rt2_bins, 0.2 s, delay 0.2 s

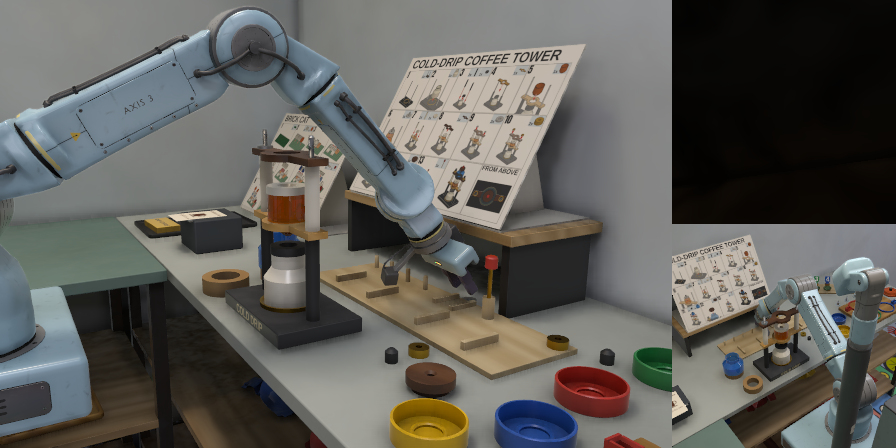R 771 -88 835, 57 -3 -82, -6 -100 0, 31. Camera 115 -840 1146, 48 85 -21, 87 -49 0

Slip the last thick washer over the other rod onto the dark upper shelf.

0 130 126 125 128 128 128 145
